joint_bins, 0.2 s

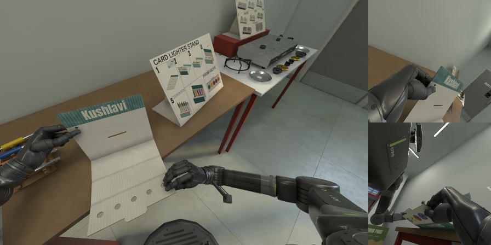R joints 32 43 -72 98 7 67 53, 275 -13 31, -24 97 -1, 21 6 98, 0, tips 16 43 124, 21 54 125, 4 53 125, -12 51 121, -29 50 108. L joints -2 44 10 115 115 -30 16, 467 249 138, 25 -96 -7, -95 -24 -18, 0, tips 19 -43 125, 26 -57 127, 6 -50 123, -10 -43 56, -22 -42 51. Torso joints 208. Base. Camera 135 -18 491, 64 -16 -75, -21 -98 3

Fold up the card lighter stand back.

128 136 128 145 142 105 144 0 127 128 128 128 128 128 128 128 128 128 128 128 129 127 128 128 127 129 127 129 126 126 0 128 128 128 128 128 128 128 128 128 128 128 128 128 128 128 128 128 128 128
